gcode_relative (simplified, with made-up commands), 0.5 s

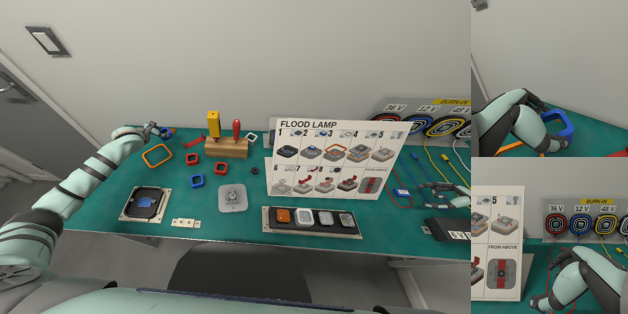R 359 -588 111, 22 66 -72, 95 -31 0, 34, tips 13 7 104, 12 70 105, 5 37 62. L 594 361 103, 51 -45 -73, -67 -74 -1, 30, tips 13 -10 104, 11 -68 105, 5 -37 54. Base. Camera 116 5 596, 59 5 -81, 7 -100 -1

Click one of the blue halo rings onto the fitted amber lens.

T2 G91 G1 X-68.8 Y-95.8 Z0.4 A-0.3 B-0.1 C-10.1 S14.9
